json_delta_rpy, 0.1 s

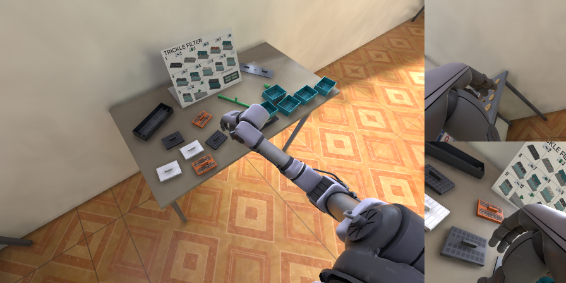R 496 -452 892, 0 0 -100, 98 -22 0, 44, tips 15 14 125, 23 73 125, 5 73 126, -11 40 66, -27 38 59. L 502 409 1070, 29 21 -93, -91 -25 -34, 96, tips 15 12 123, 26 -105 124, 5 -106 125, -16 -106 122, -40 -102 103. Base. Head -46 57. Camera 209 -50 1577, 38 -39 -84, -72 -70 0

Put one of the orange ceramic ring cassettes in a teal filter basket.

{"right": {"position": {"x": 0.3, "y": 23.2, "z": -4.0}, "rotation": {"roll": 0.0, "pitch": -0.1, "yaw": -0.3}, "grip": 0.30, "thumb": {"thumb_x": 0.0, "thumb_y": 3.2, "thumb_z": 0.0}}}
